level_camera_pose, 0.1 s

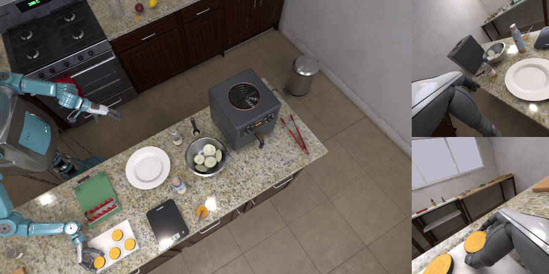R -663 1394 -26, 82 49 -31, -35 0 -94, 38, tips 15 10 125, 15 83 126, 7 43 74. L -606 1120 656, 0 100 0, -99 0 -12, 96, tips 15 12 123, 21 -106 124, 4 -106 125. Base. Camera 1418, -7 90 43, 100 8 0
R334849243582549469465500406038t500500500i500500500m500500500 L348780414500600500401500488096t500500500i500500500m500500500 B500500500

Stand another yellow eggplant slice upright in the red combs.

R334849243582549469465500406035t500502500i500498500m500500498
